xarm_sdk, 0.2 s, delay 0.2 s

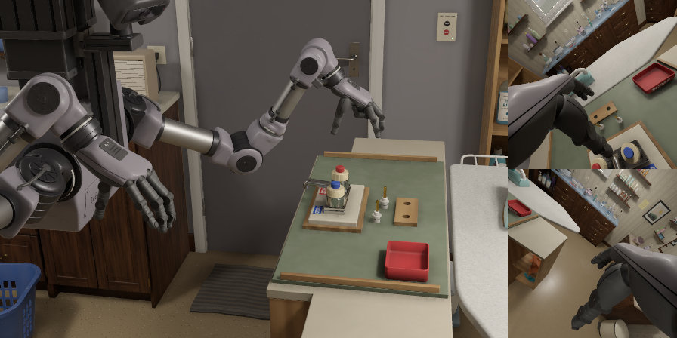R 305 -370 417, 0 0 -100, 100 0 0, 96, tips 15 -12 123, 26 105 124, 5 106 125, -16 106 122, -40 102 103. L 589 433 273, 0 0 -100, -100 0 0, 96, tips 15 9 124, 26 -103 125, 5 -104 125, -11 -40 66, -27 -37 60. Base. Camera 728 -1313 927, -21 89 -40, 98 21 -4
right.set_servo_cartesian([304.9, -370.2, 416.7, 180.0, 0.0, 90.0])
right.set_gripper_position(850)
right.move_thumb(15.0, -12.0, 123.1)
right.move_index(25.9, 105.4, 124.4)
right.move_middle(5.0, 106.3, 125.3)
right.move_ring(-16.1, 106.2, 121.7)
right.move_little(-39.7, 102.0, 103.2)
left.set_servo_cartesian([588.6, 433.0, 273.0, 180.0, 0.0, -89.8])
left.set_gripper_position(850)
left.move_thumb(15.1, 9.4, 123.8)
left.move_index(25.6, -102.6, 125.3)
left.move_middle(5.0, -103.6, 125.3)
left.move_ring(-11.3, -40.0, 66.4)
left.move_little(-26.9, -37.1, 60.1)
base.move(0.0, 0.0, 0.0)

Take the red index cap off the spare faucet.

right.set_servo_cartesian([304.7, -369.9, 416.5, 180.0, 0.0, 90.0])
left.set_servo_cartesian([554.7, 510.4, 262.7, 181.5, -0.2, -86.6])
left.set_gripper_position(582)
left.move_thumb(15.2, -7.7, 124.4)
left.move_index(24.0, -85.9, 125.7)
left.move_middle(5.0, -85.9, 125.2)
left.move_ring(-11.1, -40.2, 66.1)
left.move_little(-27.1, -37.4, 60.8)
base.move(0.0, 0.2, 0.0)
